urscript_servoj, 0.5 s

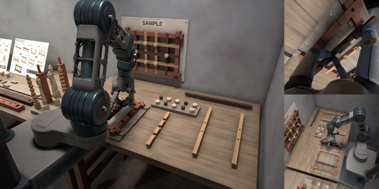R joints 76 -90 17 119 -13 43 -74, 412 -23 882, -4 16 -99, -11 98 16, 9, tips 0 -14 156, 115 0 145, 0 14 156, -117 0 143. Torso joints 570. Base. Camera -240 -612 1410, 71 51 -48, 56 -82 -3
servoj([1.3318, -1.5736, 0.3034, 2.0761, -0.2239, 0.7454, -1.2924])
rq_move(241)
set_thumb([0.000, -0.014, 0.156])
set_index([0.115, 0.000, 0.145])
set_middle([0.000, 0.014, 0.156])
set_ring([-0.117, 0.000, 0.143])
set_torso([0.570])
set_base([0.000, 0.000, 0.0000])

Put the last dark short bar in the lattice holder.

servoj([1.2958, -1.5985, 0.3385, 2.0893, -0.2178, 0.6880, -1.2454])
rq_move(255)
set_thumb([0.000, 0.013, 0.137])
set_index([0.110, 0.000, 0.149])
set_middle([0.000, -0.027, 0.122])
set_ring([-0.111, 0.000, 0.148])
set_base([0.000, 0.000, -0.0002])
